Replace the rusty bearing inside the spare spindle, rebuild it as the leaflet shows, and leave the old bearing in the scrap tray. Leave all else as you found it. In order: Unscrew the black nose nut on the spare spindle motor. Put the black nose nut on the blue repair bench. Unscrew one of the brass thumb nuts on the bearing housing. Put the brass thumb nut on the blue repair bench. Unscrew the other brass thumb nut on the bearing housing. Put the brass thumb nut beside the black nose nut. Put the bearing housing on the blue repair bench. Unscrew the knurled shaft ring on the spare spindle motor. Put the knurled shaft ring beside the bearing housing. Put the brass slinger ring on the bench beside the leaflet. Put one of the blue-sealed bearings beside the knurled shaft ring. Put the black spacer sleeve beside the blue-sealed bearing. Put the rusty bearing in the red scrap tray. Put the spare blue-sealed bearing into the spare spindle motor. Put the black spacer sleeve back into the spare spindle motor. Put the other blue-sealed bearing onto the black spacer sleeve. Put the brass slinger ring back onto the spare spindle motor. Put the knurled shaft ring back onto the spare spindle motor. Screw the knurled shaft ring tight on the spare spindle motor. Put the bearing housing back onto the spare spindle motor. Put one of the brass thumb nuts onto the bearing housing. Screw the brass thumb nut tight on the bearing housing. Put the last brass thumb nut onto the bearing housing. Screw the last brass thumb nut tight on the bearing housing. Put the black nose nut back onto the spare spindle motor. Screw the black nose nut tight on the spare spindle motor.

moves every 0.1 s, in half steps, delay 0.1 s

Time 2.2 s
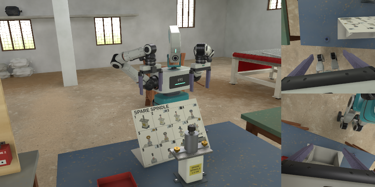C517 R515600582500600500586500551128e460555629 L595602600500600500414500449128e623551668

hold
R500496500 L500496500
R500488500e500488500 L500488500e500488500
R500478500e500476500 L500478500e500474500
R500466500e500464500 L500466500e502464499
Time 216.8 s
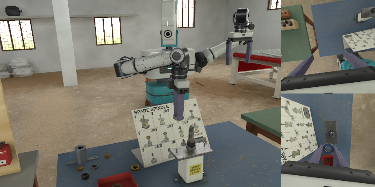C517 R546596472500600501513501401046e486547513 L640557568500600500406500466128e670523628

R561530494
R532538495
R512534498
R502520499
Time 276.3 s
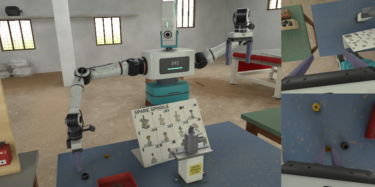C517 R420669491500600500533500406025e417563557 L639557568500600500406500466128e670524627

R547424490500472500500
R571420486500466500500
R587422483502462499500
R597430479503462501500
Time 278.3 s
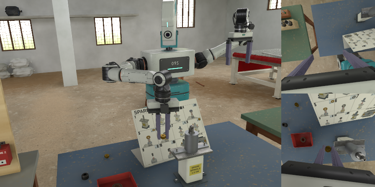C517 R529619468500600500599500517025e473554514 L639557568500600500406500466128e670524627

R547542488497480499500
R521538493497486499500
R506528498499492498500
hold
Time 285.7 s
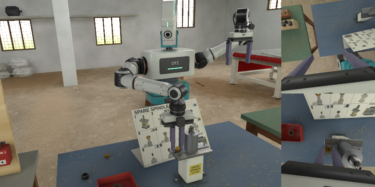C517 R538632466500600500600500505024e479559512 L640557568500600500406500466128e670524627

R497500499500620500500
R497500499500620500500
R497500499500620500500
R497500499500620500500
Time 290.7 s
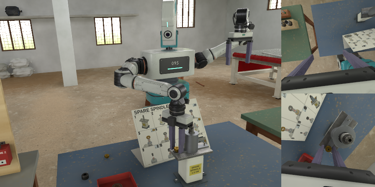C517 R538632466500600500585500447034e479559512 L639557568500600500406500466128e669523627

R500500500500382500500
R500500500500390500466
R500500500500432500500
R500500500500476500500
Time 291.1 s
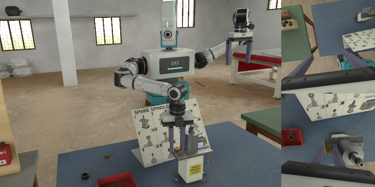C517 R538633466500600500597500526034e479560512 L639557568500600500406500466128e669523627

hold
R498500501
hold
R498500501500508500500
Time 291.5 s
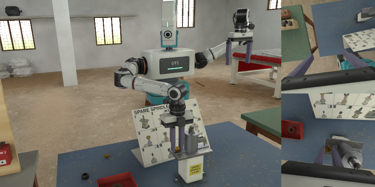C517 R538633466500600500595500530025e479560512 L640557568500600500406500466128e669523627

R498500501500550500500
R498500501500596500500e502492499 Le500502500
R498500501500616500500
R498500501500620500500
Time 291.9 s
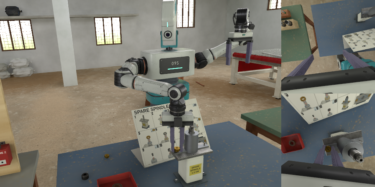C517 R538633466500600500596500473025e479559512 L640557568500600500406500466128e669524627

R498500501500620500500
R498500501500620500500
R498500501500620500500
R498500501500620500500
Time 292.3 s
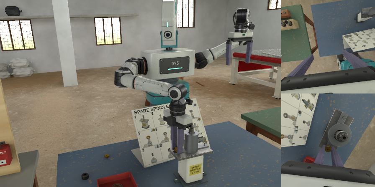C517 R538633466500600500539500408025e479559512 L640557568500600500406500466128e669524627

R498500501500620500500
R496500501500620500500
R496500501500620500500e500494500
R496500501500620500500
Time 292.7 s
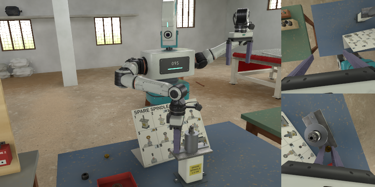C517 R538633466500600500452500412025e480559512 L640557568500600500406500466128e669524627

R496500501500620500500
R498500501500620500500
R498500501500620500500
R499500503500620500500
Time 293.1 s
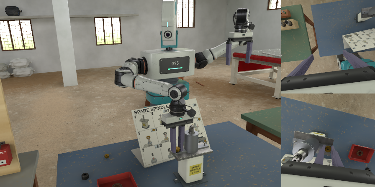C517 R538633466500600500402500482025e480558512 L639557568500600500406500466128e669524627

R499500503500620500500
R499500503500620500500e498492501 Le499500498
R499500503500620500500
R499500503500620500500
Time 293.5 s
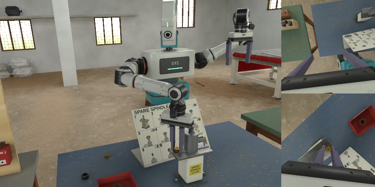C517 R538633466500600500425500566025e480557512 L640557568500600500406500466128e669524627

R499500503500620500500
R499500503500612500510
R498500501500572500500
hold
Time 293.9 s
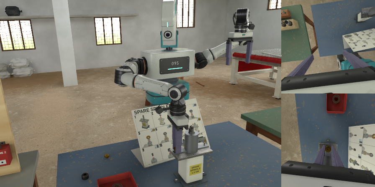C517 R538633466500600500489500599025e480557512 L640557568500600500406500466128e669524627

hold
hold
hold
R502500499500492500500
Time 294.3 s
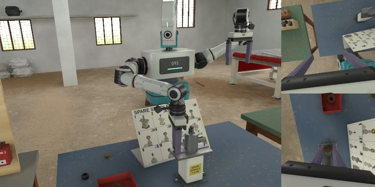C517 R538633466500600500491500600035e480557512 L639557568500600500406500466128e669524627

R502500499500452500500
R501500502500406500500
R501500502500386500500
R500502500500382500500
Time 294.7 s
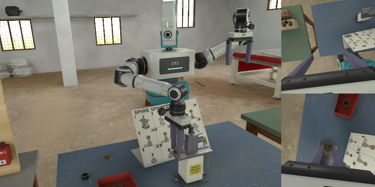C517 R538633466500600500438500578035e480558512 L639557568500600500406500466128e669524627

R500502500500382500500
R500500500500382500500
R500498500500382500500e500496500
R500500500500380500500
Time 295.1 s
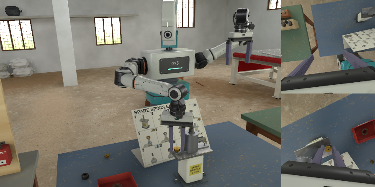C517 R538633466500600500400500500035e480558512 L639557568500600500406500466128e669523627

R500500500500380500500
R500500500500382500500
R500500500500382500500
R500500500500382500500
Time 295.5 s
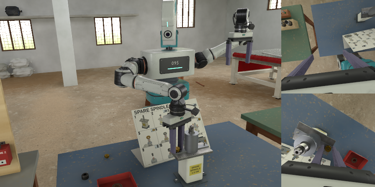C517 R538633466500600500438500422035e479559512 L639557568500600500406500466128e670523627

R499500498500382500500
R499500498500382500500
R500500500500382500500
R501500502501382502500
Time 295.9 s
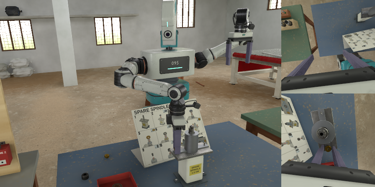C517 R538633466500600499522499403035e479559513 L639557568500600500406500466128e670523627

R500500500501382502500
R500500500502382499500
R500500500502382499500
R500500500500382500500
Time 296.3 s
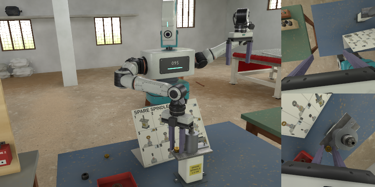C517 R538633466500600500590500456035e479560512 L639557568500600500406500466128e670523627

R500500500500382500500e500496500
R500500500500390500500
R500500500500430500500
hold
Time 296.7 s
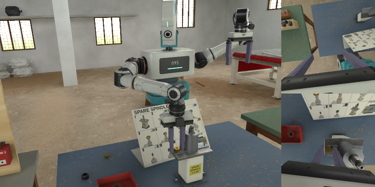C517 R538633466500600500596500529035e479560512 L639557568500600500406500466128e670523627

hold
R500500500498500501500
hold
hold
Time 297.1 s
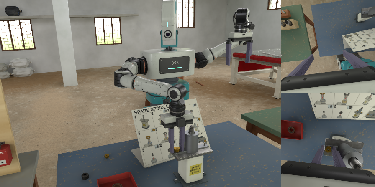C517 R538633466500600499595500531035e479560513 L639557568500600500406500466128e670523627

R500500500500500500465
hold
hold
hold
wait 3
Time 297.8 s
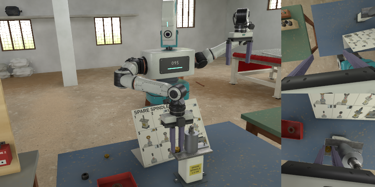C517 R538633466500600500595500531024e479560513 L640557568500600500406500466128e670523627

R499500498
R499498498500508500500
R499498498500550500500
R501496496500594500500
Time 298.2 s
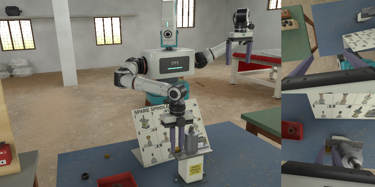C517 R538633466500600500599500515024e479560513 L640557568500600500406500466128e670523627

R501496496500612500500
R499496496500616500500
R499496496500616500500
R499496496500618500500e500492500
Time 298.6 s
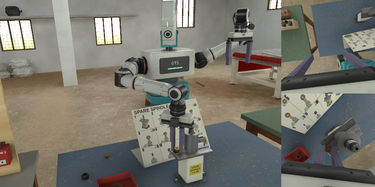C517 R538633466500600500577500436024e479560512 L640557568500600500406500466128e670523627

R499496496500618500500
R497496497500616500500
R497496497500616500500
R497496499500618500500
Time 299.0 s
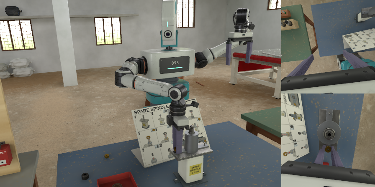C517 R538633466500600500500500400024e480559512 L640557568500600500406500466128e670523627

R497496499500618500500
R497496499500618500500
R497496499500616500500e500490500 Le498500501
R498496501500616500500
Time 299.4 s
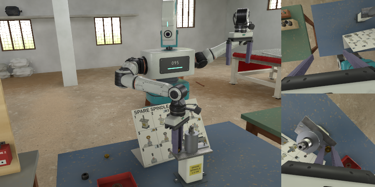C517 R538633465500600500423500436024e480558512 L640557568500600500406500466128e669523627

R498496501500618500500
R498496501500618500500
R499496503500616500500
R499496503500612500500
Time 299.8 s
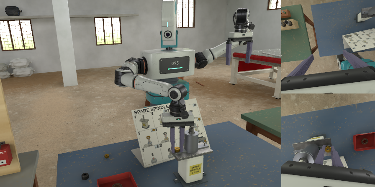C517 R538633465500600500402500519024e480558512 L639557567500600500406500466128e669523627

R501496502500604500500
R501496502500594500500
R501496502500588500500
R503496501500588500500
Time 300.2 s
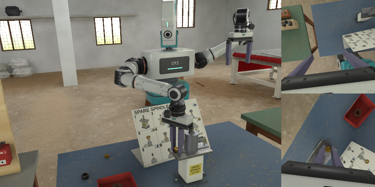C517 R538633465500600500439500579024e480558512 L639557567500600500406500466128e669523627

R503496501500590500500
R502496499500584500500e503488501
R502496499500554500500
hold
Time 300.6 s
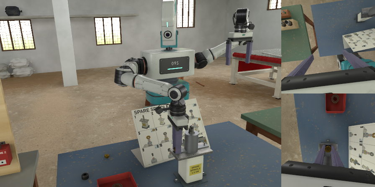C517 R538633466500600500489500599025e480557512 L639557568500600500406500466128e669524627

hold
hold
R499498498500502500510
hold
hold
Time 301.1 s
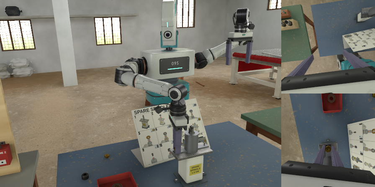C517 R538633466500600500491500600027e480556512 L639557568500600500406500466128e669523627

hold
R501492502
R501476502
R494458502500492500503
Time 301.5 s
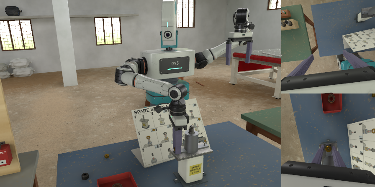C517 R538631465500600500491500600035e480555512 L639557568500600500406500466128e669523627

R483444500500476500500
R462444500500460500500
R432458506500450500500
R408478515500442500500
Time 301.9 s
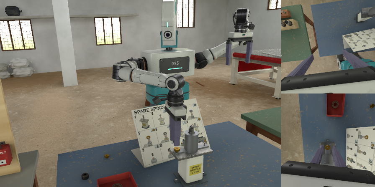C517 R532620466500600500470500595038e472551514 L640557568500600500406500466128e669523627

R390494525500434500500
R385510535502430499500
R388522543503428501500
R390530550501428502500
